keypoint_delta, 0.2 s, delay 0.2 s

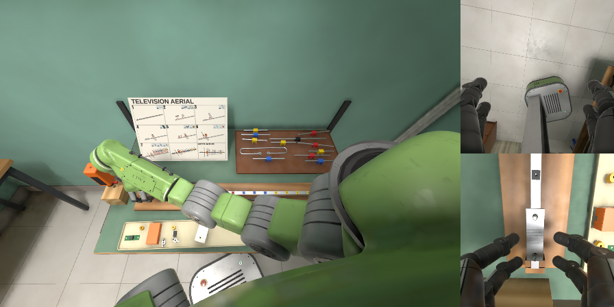R -326 675 288, 5 100 0, 5 0 -100, 44, tips 19 -30 146, 18 29 147, -18 29 147, -18 -29 147. L -483 619 -311, 0 100 0, -15 0 99, 126, tips 18 74 147, 18 -74 147, -18 -74 147, -18 74 147. Base. Head -25 55. Camera 753, 0 82 57, 100 0 0

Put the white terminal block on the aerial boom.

R583479448464501499529498501t500496500i500505500m500505500r500495500 L501500499500499501500500501 B500500500
